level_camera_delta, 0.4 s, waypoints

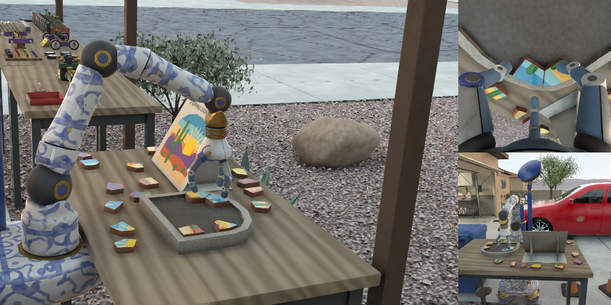R -8 634 1691, 0 100 0, -63 0 78, 83, tips 0 -50 146, 42 25 147, -44 25 147. Base. Camera 709, 2 30 95, 100 -6 0

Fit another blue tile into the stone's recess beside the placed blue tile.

R360497569500528500505t500498500i502501500m497501500 B500500500
